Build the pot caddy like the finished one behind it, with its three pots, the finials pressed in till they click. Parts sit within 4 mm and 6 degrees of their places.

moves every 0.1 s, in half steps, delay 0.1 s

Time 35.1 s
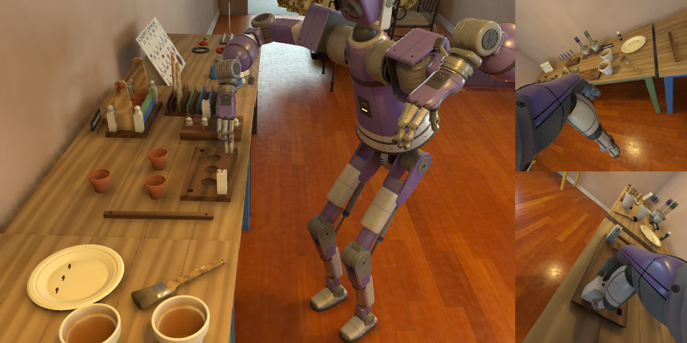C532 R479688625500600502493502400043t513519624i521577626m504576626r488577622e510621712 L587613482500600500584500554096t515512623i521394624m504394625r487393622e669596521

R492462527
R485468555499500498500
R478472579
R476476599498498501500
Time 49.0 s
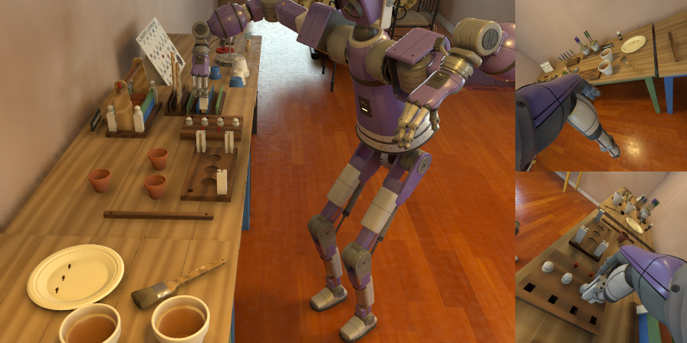C532 R452672678500600500496500400021t513533626i523569626m503569625r488577622e517602717 L587613482500600500584500554096t515512623i521394624m504394625r487393622e669595521

R491468390
R492474389
R494480388
R498484386
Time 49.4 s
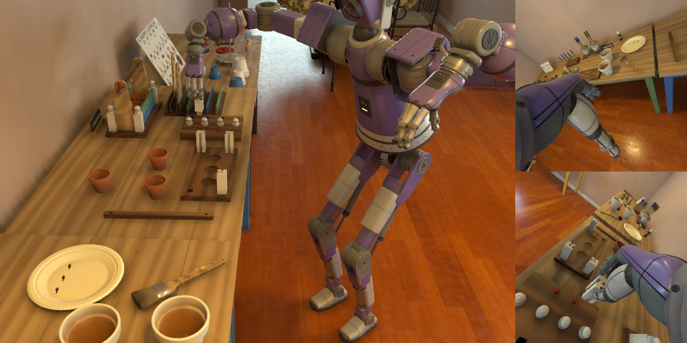C532 R450665655501600500497500400021t513533626i523569626m503569625r488577622e511613714 L587613482500600500584500554096t515512623i521394624m504394625r487393622e669595521

R499490385499500498500
R501496384e451558434
R503504383497498499500e453546430
R503508388
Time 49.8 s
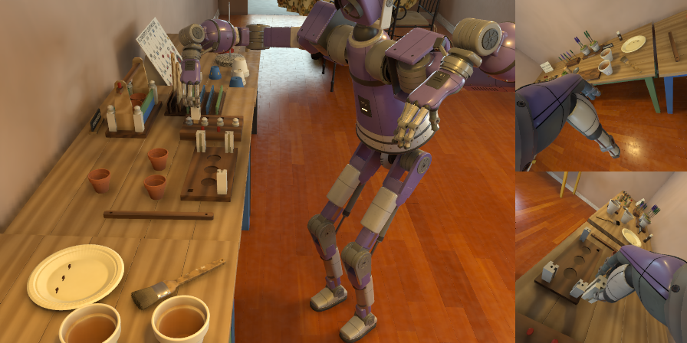C532 R450663632502600500497500400021t513533626i523569626m503569625r488577622e501628702 L587613482500600500584500554096t515512623i521394624m504394625r487393622e669595521

R506514384
R504518385500500500500
R503520388
R504524390499498498500
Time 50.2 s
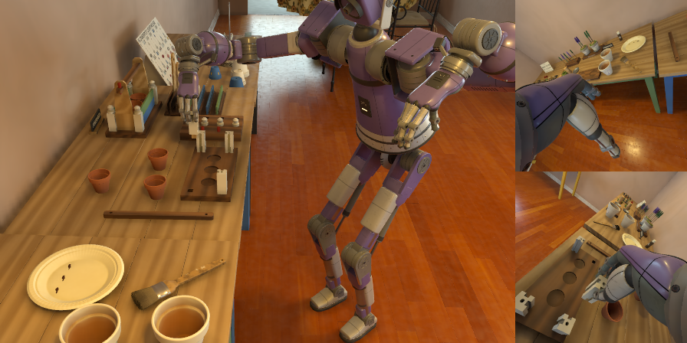C532 R450665608503600500498500400021t513533626i523569626m503569625r488577622e493636686 L587613482500600500584500554096t515512623i521394624m504394625r487393622e669595521

R503528388
R501532392
R501536392
R502540393
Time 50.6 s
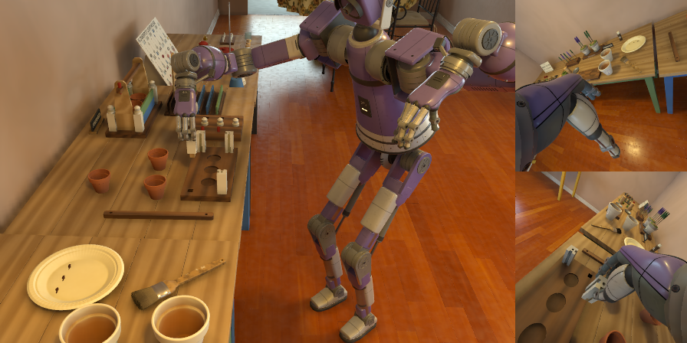C532 R451671585504600499499500400021t513533626i523569626m503569625r488577622e488641667 L587613482500600500584500554096t515512623i521394624m504394625r487393622e669595521

R500542406
R499546422
R499544450
R500534475
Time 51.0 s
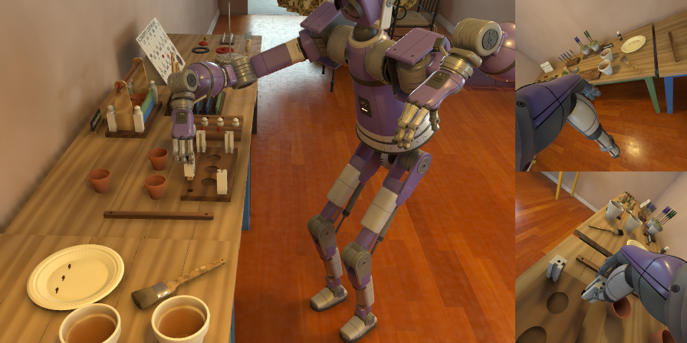C532 R451679566504600500499500400021t513533626i523569626m503569625r488577622e488644649 L587613482500600500584500554096t515512623i521394624m504394625r487393622e669595521

R499520494
hold
hold
hold
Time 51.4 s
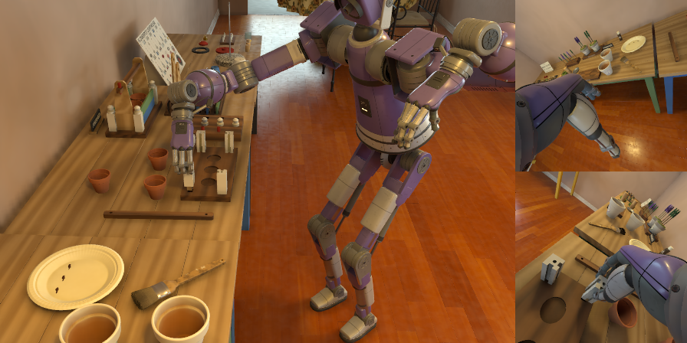C532 R451684562503600499499499400021t513533626i523569626m503569625r488577622e489645646 L587613482500600500584500554096t515512623i521394624m504394625r487393622e669595521

R500506500
R502512499501498497500
R503516501
R500518500
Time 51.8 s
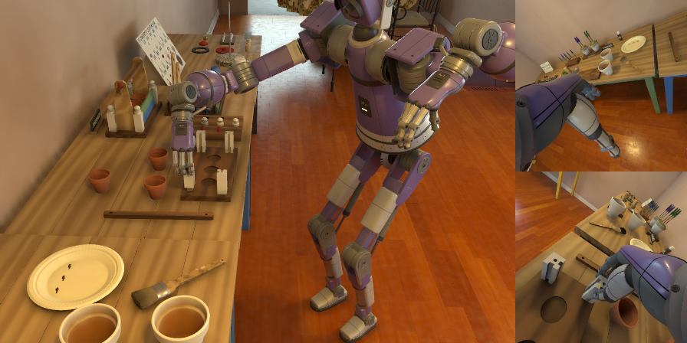C532 R451686562504600500499500400021t513533626i523569626m503569625r488577622e489646646 L587613482500600500584500554096t515512623i521394624m504394625r487393622e669595521

R500524500e501502502
R500526500
R499518503
hold
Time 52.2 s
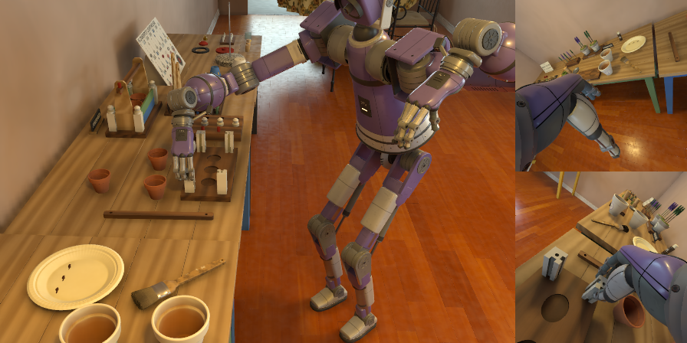C532 R451690562505600500499500400021t513533626i523569626m503569625r488577622e489646646 L587613482500600500584500554096t515512623i521394624m504394625r487393622e669595521

hold
Rt497491500i500506500m500505500
Rt498491500i500505500m500504499
Rt499491500i499505500m501504499
Rt499491499i500506500m500505500
